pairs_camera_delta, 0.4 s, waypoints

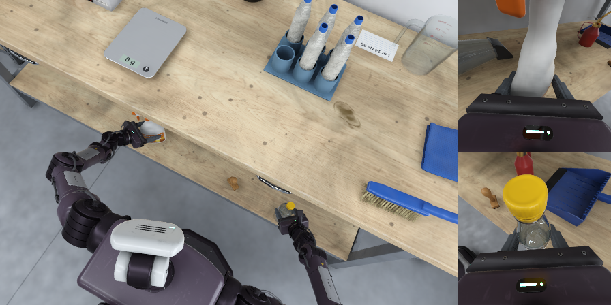R 232 242 1419, -21 -42 88, 97 -18 14, 58. L -343 -104 1537, 74 -28 61, 53 80 -28, 73. Camera 1508, 7 -37 -93

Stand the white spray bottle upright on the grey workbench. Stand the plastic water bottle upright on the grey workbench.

R: position x=+2 y=-10 z=-26 rotation rx=+0.0 ry=-0.2 rz=+0.0 grip=-10 | L: position x=+1 y=-12 z=-28 rotation rx=+0.4 ry=+0.3 rz=+0.0 grip=-10
